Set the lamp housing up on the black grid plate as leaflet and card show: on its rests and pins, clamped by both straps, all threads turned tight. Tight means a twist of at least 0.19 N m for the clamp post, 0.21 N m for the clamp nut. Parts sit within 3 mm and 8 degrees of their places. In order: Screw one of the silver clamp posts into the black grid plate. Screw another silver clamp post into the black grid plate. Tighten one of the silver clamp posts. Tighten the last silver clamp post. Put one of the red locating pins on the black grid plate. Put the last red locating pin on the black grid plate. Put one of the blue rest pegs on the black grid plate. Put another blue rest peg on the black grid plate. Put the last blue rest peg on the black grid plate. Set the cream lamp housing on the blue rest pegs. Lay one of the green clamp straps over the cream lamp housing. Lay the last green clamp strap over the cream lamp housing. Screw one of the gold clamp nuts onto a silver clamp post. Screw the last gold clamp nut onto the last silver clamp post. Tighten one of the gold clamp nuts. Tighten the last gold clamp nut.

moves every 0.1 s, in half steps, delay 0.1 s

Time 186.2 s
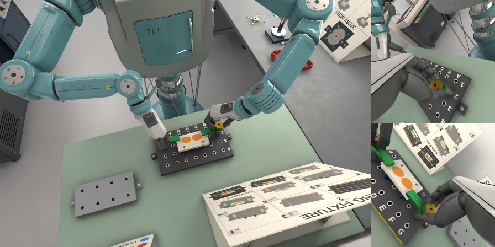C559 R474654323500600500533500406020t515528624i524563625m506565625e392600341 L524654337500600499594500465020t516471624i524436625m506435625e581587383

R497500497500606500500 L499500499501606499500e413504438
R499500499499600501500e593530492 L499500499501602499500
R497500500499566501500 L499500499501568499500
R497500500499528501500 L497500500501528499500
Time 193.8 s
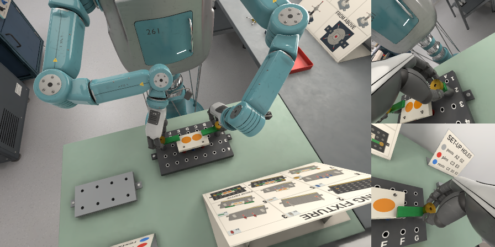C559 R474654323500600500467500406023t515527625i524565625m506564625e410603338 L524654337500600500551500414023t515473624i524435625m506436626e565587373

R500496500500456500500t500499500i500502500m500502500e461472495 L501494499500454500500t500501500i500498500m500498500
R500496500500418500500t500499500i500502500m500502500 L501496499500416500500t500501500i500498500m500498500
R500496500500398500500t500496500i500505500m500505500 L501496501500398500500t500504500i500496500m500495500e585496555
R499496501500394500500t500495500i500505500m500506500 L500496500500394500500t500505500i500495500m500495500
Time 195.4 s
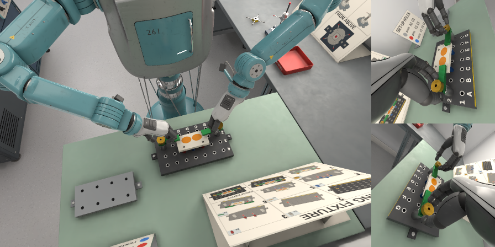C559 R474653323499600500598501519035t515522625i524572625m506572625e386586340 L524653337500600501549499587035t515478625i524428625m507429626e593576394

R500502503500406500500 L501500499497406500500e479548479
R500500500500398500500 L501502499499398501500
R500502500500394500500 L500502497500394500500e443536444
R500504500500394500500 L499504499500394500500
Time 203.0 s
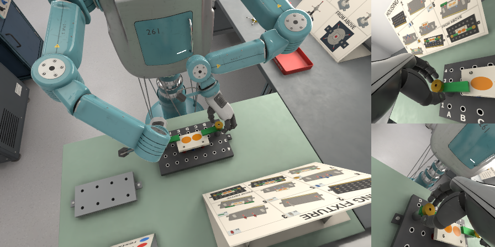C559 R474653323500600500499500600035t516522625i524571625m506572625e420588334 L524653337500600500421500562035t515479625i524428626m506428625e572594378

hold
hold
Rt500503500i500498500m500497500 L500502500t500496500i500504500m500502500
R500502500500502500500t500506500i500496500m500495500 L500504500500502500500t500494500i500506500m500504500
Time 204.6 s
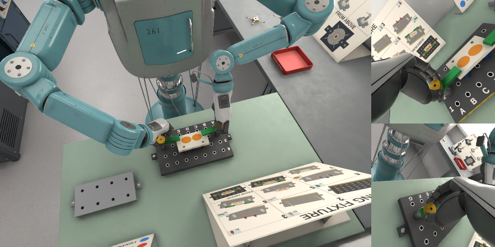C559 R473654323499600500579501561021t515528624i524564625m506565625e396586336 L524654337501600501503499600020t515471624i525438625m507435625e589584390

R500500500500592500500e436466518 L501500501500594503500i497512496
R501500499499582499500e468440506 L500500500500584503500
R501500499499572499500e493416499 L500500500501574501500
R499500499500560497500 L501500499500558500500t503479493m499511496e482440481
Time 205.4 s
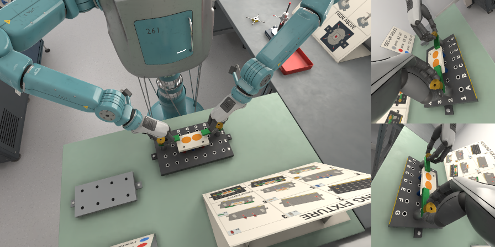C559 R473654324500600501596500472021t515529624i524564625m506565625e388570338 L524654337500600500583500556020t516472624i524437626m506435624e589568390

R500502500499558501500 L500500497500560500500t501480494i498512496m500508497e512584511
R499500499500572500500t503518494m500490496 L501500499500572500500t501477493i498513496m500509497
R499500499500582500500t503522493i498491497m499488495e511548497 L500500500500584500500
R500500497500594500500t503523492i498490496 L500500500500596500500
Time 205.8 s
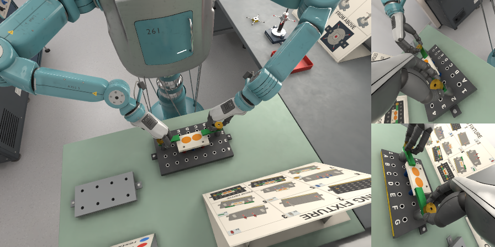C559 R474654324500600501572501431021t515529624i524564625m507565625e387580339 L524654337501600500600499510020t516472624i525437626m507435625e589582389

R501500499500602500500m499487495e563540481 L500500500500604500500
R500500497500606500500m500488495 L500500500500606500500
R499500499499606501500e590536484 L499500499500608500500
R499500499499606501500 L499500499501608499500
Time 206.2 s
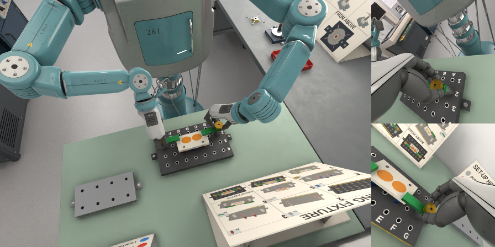C559 R474654323501600501505501400020t515529624i524563625m506565625e402589335 L524654337499600499579500438020t516471624i525437626m507435625e575587378

R499500499499586501500 L497500500501588499500e424498456
R497500500499544501500 L497500500501548499500
Rt502520493i498492498m499489496
R499498501500502500500t502516495i499494498m500492497
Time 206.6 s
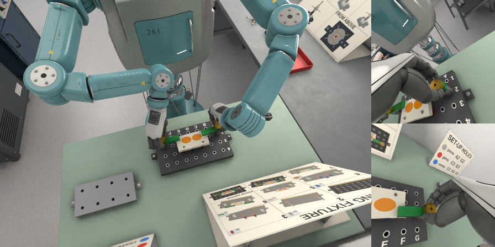C559 R474654323500600500466500406020t515529624i524564625m506565625e411594335 L524654337499600500548500412020t516471624i525437626m507435625e565587372

Rt502518495i499493498m500490497
R499500499t502520494i499491497m500489496
R499500499500498500500t501511497i499495499m499494498 Lt500488497i498507498m499505498
R499498499t500501500i499500500m499499500 L499498501501498499500t500499500i500501500m500501500
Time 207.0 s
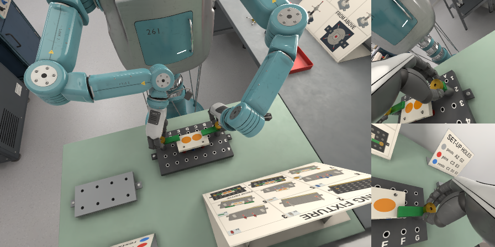C559 R474654323500600500466500406021t516528624i524564625m507565625e411594335 L524654337499600500548500412021t516472624i525437626m507435625e565587372

R499496499500496500500t500499500i500501500m500501500 L499496501t500501500i500499500m500499500
Rt500499500i500502500m500502500 L500496500500496500500t500501500i500498500m500498500
R500496500500478500500t500499500i500502500m500502500e483484498 L500496500499476499500t500501500i500498500m500498500
R500496500500438500500t500499500i500503500m500503500 L500496500499438499500t500502500i500498500m500497500
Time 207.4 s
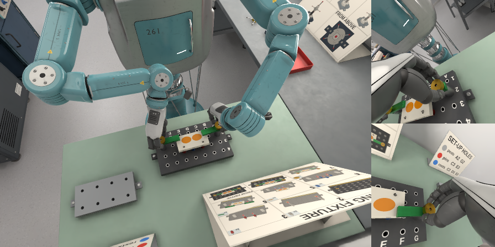C559 R474654323500600500473500404026t516525625i524566625m506567626e410592335 L524654337500600500555500416026t516474625i525434626m507433625e566586373

R500496500500408500500t499495499i500505500m500505499e421460504 L500496500500408500500t499506499i500491499m500494500e576496547
R499496501500396500500 L501498501501396501500t499504500i499491499m500496500
R499496501500394500500t499497500m500503500 L501496501501392501500i499495499e581486562
R499498501501394499500 L501498501500392500500i499500500
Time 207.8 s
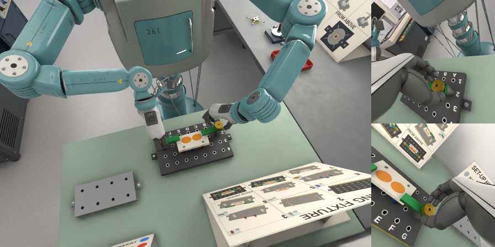C559 R474653323499600500542500409035t515521624i524571625m506572625e393584337 L524653337501600500596499473037t515479625i525426625m507428625e582585384

R499498501501400499500t500501500i500501500e444456517 L501498501499400501500
R500500500501412499500t500501500 L500500500499414501500e537460536
R501500501501424499500 L500500500499424501500
R500498500501434499500 L500498500499434501500i500501500e508442509
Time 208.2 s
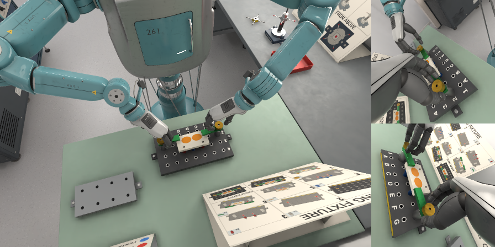C559 R474653324499600500589501454035t515522624i524572625m506572625e386575339 L524653337501600500593499537036t515479625i524428625m507428625e591577392

R500498500501446499500e528436493 L500498503500444503500e502456504
R500498497500454500500 L500500503501454501500e503484505
R501500496500458500500e518486495 L500502503501456501500
R503500497500458500500e493536499 L500500500500456500500
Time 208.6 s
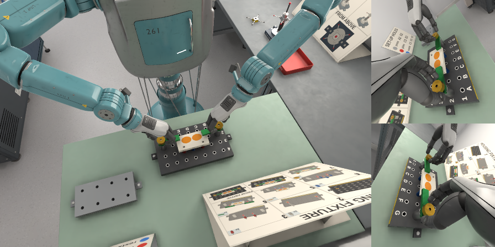C559 R474653323499600500599501488035t515522624i524572625m506572625e391566338 L524653337500600501573500568035t515479625i524428625m507428625e592572393

R500500500500448500500e479574503 L499500499500448500500
R499500501500432500500e490590502 L499500499500432500500
R499500501500422500500 L501500499500420500500
R500502500500410500500 L501500496499408499500
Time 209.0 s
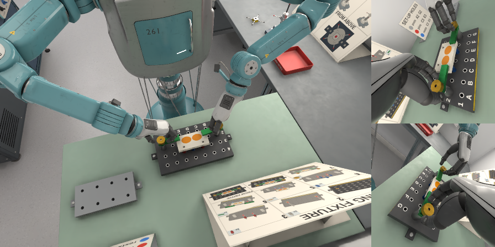C559 R473653323499600500594501533035t515522624i524572625m506572625e390581338 L524653337500600501535499594035t515479625i524428625m507428625e593580395

R500502500500400500500 L500500497499400499500e461544460
R500504500501394499500 L499502499497394500500
R500504500500394500500 L500504500500392500500e432538442
R501504501499394501500 L500504500501392499500
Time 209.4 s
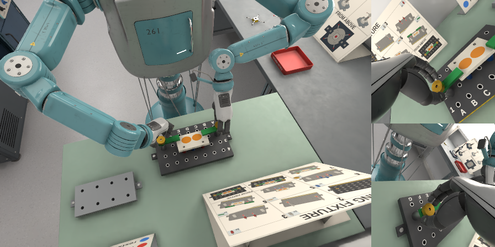C559 R473653323501600501547499588035t515522624i524572625m506572625e407587334 L524653337499600500461500592035t515479625i524428625m507428625e583590385

R500504500499398501500e599498494 L499504501501398499500e422528446
R500502500499432501500 L497504503500434497500
L499500501500474497500
hold
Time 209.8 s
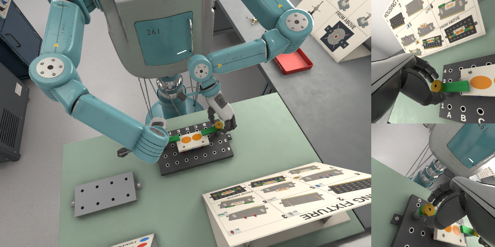C559 R474653324501600501500499600035t515522624i524572625m506572625e420587334 L524653337500600499422500563035t515479625i524428625m507428625e572594378

hold
R500502497t500502500i500499500m500498500 L500504500t500496500i500502500m500502500
R500504497499502501500t500505500i500496500m500495500 L500504500500502500500t500494500i500505500m500505500
R500504500m500495500 L500504500500504500500t500494500i500505500m500505500
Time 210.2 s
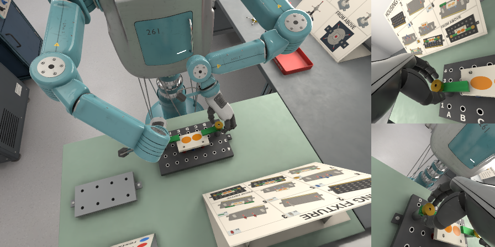C559 R474654323500600500500500600032t515524624i524570625m506570625e420587334 L524654337500600499422500563030t515476625i524430625m507430625e572594378

R500504500500504500500t500505500i500496500m500495500 L500504500t500494500i500505500m500505500
R500504500500504500500t500504500i500496500m500495500 L500502500500504500500t500494500i500505500m500505500
R499502499500504500500t500499500i500496500m500495500 L500502500t500499500i500501500m500501500
R500500500500504500500i500496500m500499500 L500502500500504500500t500490497i499504499m500504498
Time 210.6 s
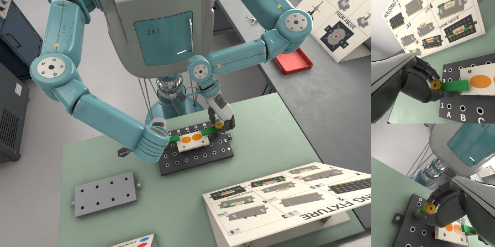C559 R474654323500600500503500600024t515526625i524566625m506565626e420587334 L524654337500600499424500565024t515473625i525434626m507434626e572594378

R500500500500510500500t501506499i499499500m500498499 L500502500503510500500t501481494i498508497m499508496
R499502499500544500500t502516496i499496498m500494497 L500502500501546501500t502475491i498512496m499511495e531478517
R499502499500582500500t502523493i499492497m500490495 L501502499500582500500t502477492
R500500500500600500500i499491497e403496507 L500500500500602500500t502477492i498512497e571460550
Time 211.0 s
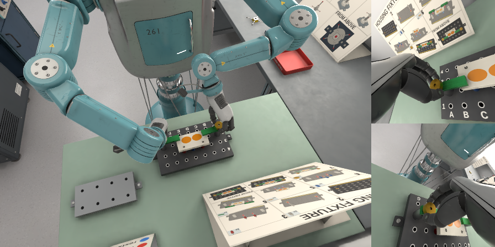C559 R474654323500600500533500594021t514529624i524565625m506564625e412588334 L524654337500600500448500585021t516471624i524435625m506435624e579590382

R500500500500604500500t503522492i498490497m499489495 L501500499500606500500t501477492
R500500500500606500500t504522493m499489496e403484518 L501500499500606500500e563460556
R500500500501604499500 L500500500499604501500
R500500500500592497500e437466516 L500500500499592501500e529454531
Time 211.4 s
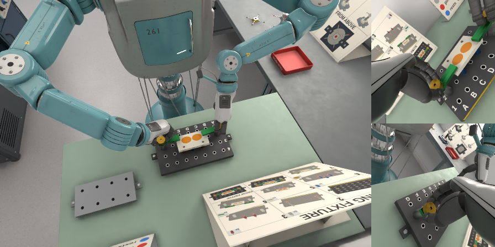C559 R474654323499600500589501546020t515529624i523565625m506564625e393585337 L524654337501600501521499598021t516471624i524435625m505435624e591582392

R500500500500578497500e461452511 L500500500501580501500
R500500500500570497500 L500502500501572501500
R501500499501560499500 L500502500500560503500
R500500500501548499500e504454498 L500500500499548501500e479454481
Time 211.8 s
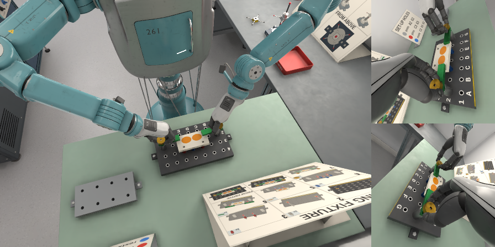C559 R474655323500600500600500496020t516529624i523565625m506563625e387575338 L524654337500600501568500574020t516470624i524435625m505435624e591570392

R500500500500542500500 L501500499499542499500e487478488
R501500501500542500500 L500500497499542499500t500479493i499511496m501509497e498518496
R501500501501546501500 L500500497500546500500t500477492i498512496m501510497e510554507
R500500500503560500500 L499500499501560499500e509582508
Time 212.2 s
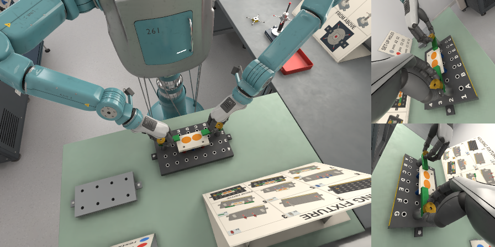C559 R473654323499600500594501465020t515529624i523565625m506564625e387574339 L524654337500600500587500549021t516471624i524436625m506435625e591572392

R501500499500572500500 L500500500500572500500e494584497
R501500499499584499500 L500500500500584500500
R501500499499594499500 L500502500500596500500
R500500497500602500500e560544484 L500500500500604500500
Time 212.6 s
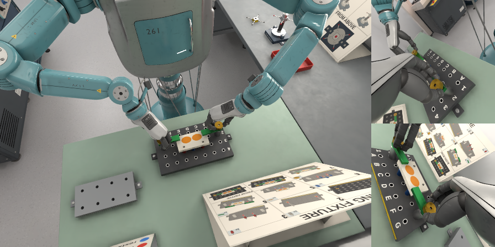C559 R473654323500600501559500419020t515529624i523565625m506563625e389584339 L524654337500600500600499492021t516471624i524436625m506435625e586586388

R500500497500606500500 L500500500500606500500
R500500497499606501500e591536482 L499500499501606499500e416506435
R500500497499606501500t502523492m500491496 L499500499501606499500
R500498497499588501500 L500500500501588499500
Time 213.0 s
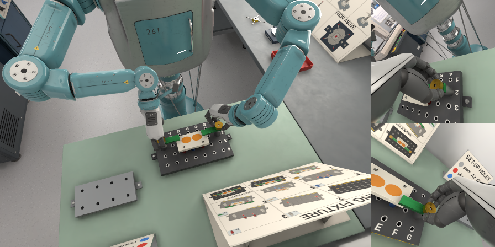C559 R474655323501600500487501401020t515528624i523565625m506563625e406592335 L524654337499600499566500425021t516471624i524435625m507435625e570588375

R499498499499548501500 L499500501501548499500
R499500499500516503500
hold
hold
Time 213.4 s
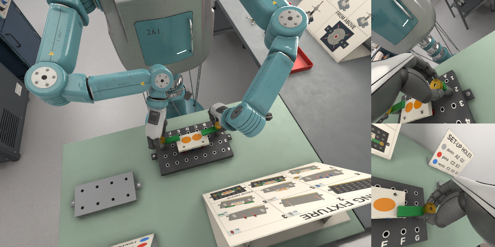C559 R474655323501600500466500406020t514529624i523565625m506564625e411595335 L524654337499600500549500413021t516471624i524435625m507435625e565588373

R498498496t502513497i500495499m500494498 L499498501t500487496i499506498m500506498
R498496496500498500500t500501500i500499500m500499500 L499498501500498497500t500499500i500501500m500501500
R499496499500496500500t500499500i500501500m500501500 L500496500t500501500i500499500m500499500
R499496499501490501500t500499500i500502500m500502500 L500496500501490499500t500501500i500498500m500498500e506492503
R499496499500456503500t500499500i500503500m500502500e464474498 L500496500500454500500t500501500i500498500m500498500
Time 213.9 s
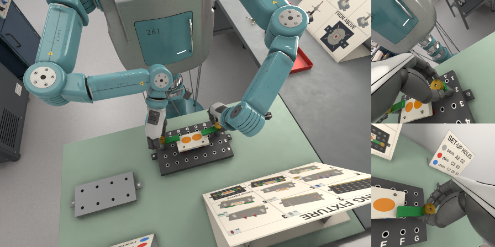C559 R474654323501600500470500405025t514526625i524566625m506565625e410595335 L524654337500600500552500415025t516474625i524433625m507434625e566588373

R499496499500418500500t500499500i500503500m500503500 L501496501500416500500t500502500i500498500m500497500
R499496501500398500500t501496499i500505500m500506500e411458509 L501496501500398500500t500505499i500495500m500495500
R499496501501394501500i500503500 L501496501500394500500t499505499e584490562
R497498500501392501500i500502500 L500496500500392500500t499503500
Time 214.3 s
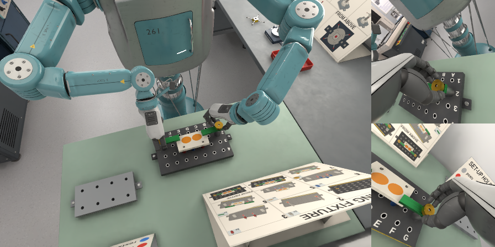C559 R474653323500600500535500406033t514522624i524571625m506570625e394586337 L524653337501600500594499466034t516478624i524429625m507429625e581586383

R499498501501394499500t501499500i500501500 L501498501500394503500
R499498501501408499500e457458515 L500498500499408501500e548468548
R499500501501422499500t500501501 L501498501499420501500t500499500e529450528
R499500499501428499500e505438497 L501498499499428501500
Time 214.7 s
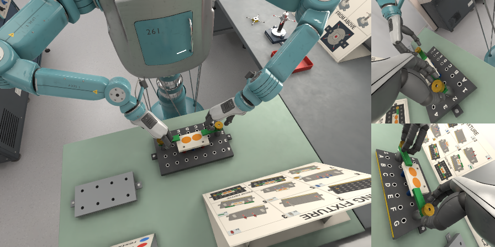C559 R474653324499600500586501449035t515521624i524571625m506572625e385578340 L524653337501600500594499533036t515479625i524428625m507428625e591579392

R499500499501438499500 L500500500499438501500
R500498497500450500500 L499500501500448503500e497456497
R500500497500454500500 L499500504501454501500
R501500496500454500500e499524499 L499500501501454501500
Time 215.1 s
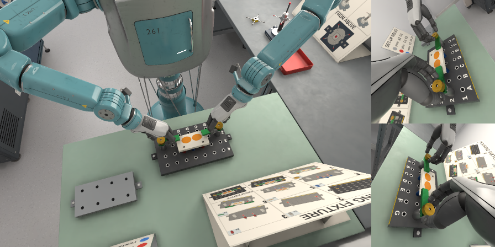C559 R473653323499600500599501487035t515522625i524571625m506572625e389568338 L524653337500600500574499567035t515478625i524428625m507428625e592571393

R501500499500446500500e487566502 L499500499500444500500
R500500503500432500500e495586503 L500500500500430500500
R499500501500420500500 L501498499499420499500
R499502501500408500500 L501500496499408499500
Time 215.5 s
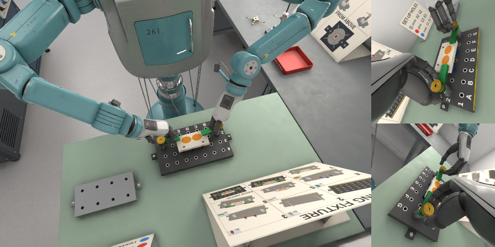C559 R473653323499600500594501533034t515522625i524571625m506572625e390583338 L524653338500600501535499594035t515478625i524428625m507428625e593580394

R501502501500400500500 L500502497499400501500e461544460
R501502501500396500500 L499502499499394501500
R501502499500394500500 L500502500499394499500e430538440
R500504500500392500500 L500504500500394497500
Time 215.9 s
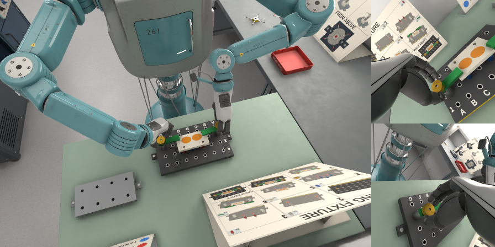C559 R473653323501600501546499589034t515522625i524571625m506572625e407588334 L524653337499600500461500592035t515478625i524428625m507428625e583589385

R500504500499398501500e600496496 L500504500501398499500e424538450
R501502499497432503500 L497504503501432499500
R500500497 L499500501501472499500
L499500501
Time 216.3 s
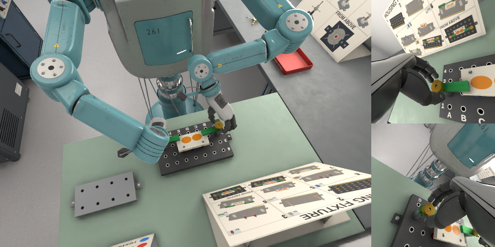C559 R474653323500600501499499600034t515522625i524571625m506572625e421587334 L524654337500600500422500562035t515478625i524428625m507428625e572594378

R499500499499500501500
hold
Rt500504500i500499501m500498500 Lt500497500i499502500m500502500
R500502500t500506500i500496501m500495500 L500502500500502500500t500495500i499505500m500505500
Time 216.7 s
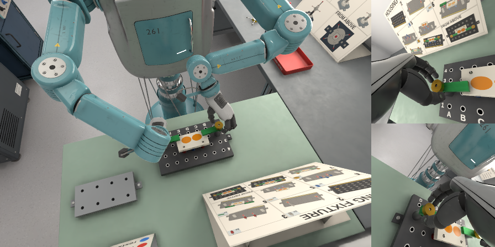C559 R474653323500600500499500600034t515523625i524571625m506571625e421587334 L524654337500600500422500562034t515478625i524428625m507429625e572594378

R500504500500502500500t500506500m500495500 L500504500t500495500m500505500
R500504500500504500500t500506500i500493500m500495500 L500504500500504500500t500495500i500505500m500505500
R500502500500504500500t500501500i500493500m500495500 Lt500500499i500505500m500505500
R500502500500504500500i500493499m500500499 L500502500500504500500t500501500i500505500m500502500
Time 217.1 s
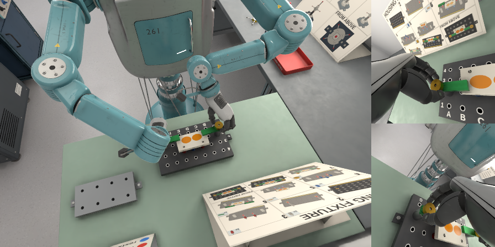C559 R474654323500600500500500600024t515527625i524566626m506566626e420588334 L524654337500600500423500564025t515474625i524434626m507434626e572594378

R500502500500504500500t501509497i500496498m500496498 Lt500496499i500501499m500502499
Rt502519494i499493497m500493497 L500502500500504500500t501485497i499504498m500505498
R499502499500508500500t502523493i498491497m500490497 L500500500500508500500t502477493i499508497m499509496
R500502500500540500500t502517495i498492498m500492497 L500500500500540500500t502476492i499511497m499511496
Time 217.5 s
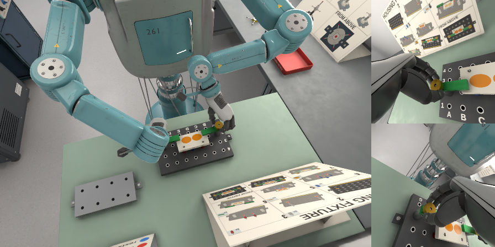C559 R473654323500600500504500600021t515529624i524565625m507566625e419588334 L524654337500600500426500567022t516472624i524435625m506435625e573594379

R500502500500580500500t502517495m499491497e424500501 L501500499500578500500e557466532
R500500500500600500500t503519494i498490497m499490497 L501500499500600500500
R500500500500606500500t503522493i498489497 L501500499500606500500i498510497
R501502499499606499500t503524492i498488496m500489496e402486520 L503500500500608500500m500510496e564460557
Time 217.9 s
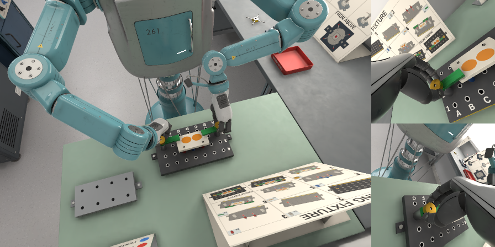C559 R473654323499600500564501577021t515529624i524564625m506566625e402588335 L524654337500600500481500598021t516472624i524436625m506436625e586587387

R501502499499604499500 L503500500500606500500
R501500499501596499500e433468518 L501500499501596501500e532452534
R500500497501584499500e462444509 L500502500501584501500
R500502497499574499500e489418501 L500502500500576503500
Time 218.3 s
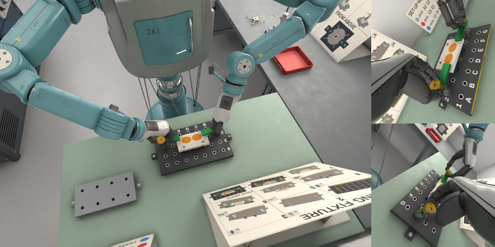C559 R474654323499600500598501518021t515529624i524564625m506565625e388580338 L524654337501600501549499587021t516471624i524436625m506435625e593578394

R500502497499560499500e508422497 L500500500500562503500
R499500499501548499500 L501500499500550500500
R500500500501544499500 L501500499500544500500
R500502500500544500500 L500500497500542500500t500485496i499507498m500508497e498514496
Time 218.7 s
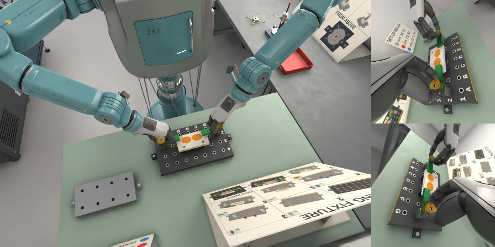C559 R473654323500600500598500480021t516529624i524564625m506565625e389568338 L524654337500600500579500561021t516471624i524436625m506435625e590567391

R500502500500548500500 L500500497499546499500t499483495i499508498e510558507
R501502499501560501500 L500500497500560500500t499480494i499509498m500509497e509584511
R500502497500572500500 L501500499500572500500t500477492i499510497m500510496
R500502497500584500500 L501502499500584500500
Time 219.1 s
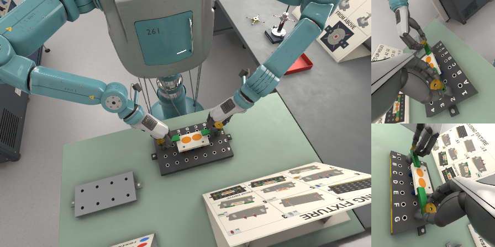C559 R474654324500600501581501441021t515529624i524564625m506566625e386578339 L524654337500600500597500524021t516472624i524436625m507435625e590581392

R500502497500596500500e539544486 L500502500500596500500
R500502497499604501500 L500500500501604501500i498510497
R500500497499606501500 L499500499501608499500
R500500497500606500500e588538485 L499500499501608499500e413504436
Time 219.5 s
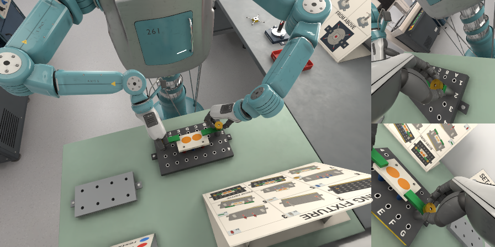C559 R474654323500600501521501402021t515529624i524564625m506565625e398587336 L524654337500600500589500453021t516471624i524436625m507435625e578587381

R500502497500606500500 L499500499501608499500
R499500499499582501500 L499500499501584499500
R499500499500542503500 L497500500500542497500
L499500501
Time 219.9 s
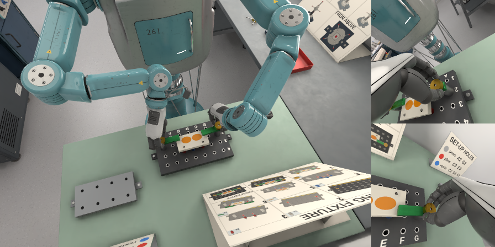C559 R474654323501600500466500406021t515529624i524564625m506565625e411594335 L524654337499600500550500413021t516471624i524436625m507435625e565587373

R499500499499502501500
hold
hold
R499500499501498501500t501512497i499495499m500495499 L499498501t500489497i499505499m499506498
R499498499t500499500i500499500m500499500 L499498501500498500500t501500500i500501500m500501500
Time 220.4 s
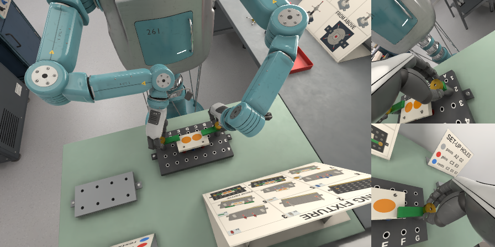C559 R474654323500600499465500406021t515529624i524564625m506565625e412594335 L524654337500600500549500413021t516471624i524436625m507435625e565587372

R499496499500496500500i500501500m500501500 L500496500t500501500i500499500m500499500
R499496499500488500500t500499500i500502500m500502500 L500496500501490499500t500501500i500498500m500498500
R499496499500454500500t500499500i500502500m500503500e463474499 L500496500501456499500t500501500i500498500m500498500e534494517
R499496499500418500500t500498500i500503500m500503500 L500496500500418500500t500502500i500497500m500497500
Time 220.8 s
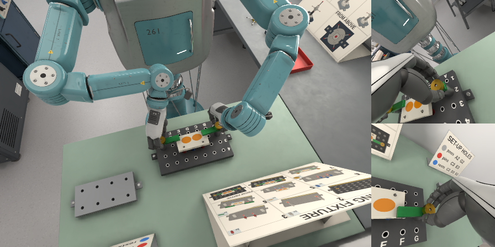C559 R474654323500600500473500404026t515526625i524566625m506567625e408591335 L524654337500600500555500417026t516474624i524434626m507433625e568587374

R499496501501400501500t499496499i500505500m500505500e411458509 L501496501500398500500t500504500i500495500m500495500
R499498501501394501500t499496499m500503500 L501496501500394500500i499495500
R499498501501392499500t499498500i500503500e418460520 L500496500500394500500e576482562
R499498501501396499500 L500498500499396501500
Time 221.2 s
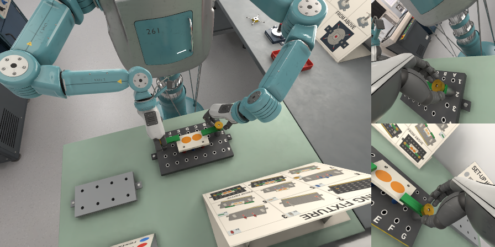C559 R473653323499600500543500410035t515521624i524571626m506572625e391583338 L524653337501600500597499474034t516478624i524429626m507428626e585585386

R499498501501406499500t500501500i500501500 L501498501499406501500
R501498501501416499500e482452505 L501500501499418501500e530452529
R501500501501426499500 L500500500499428501500
R501498499501440499500e525434493 L500498500500442503500e501442501
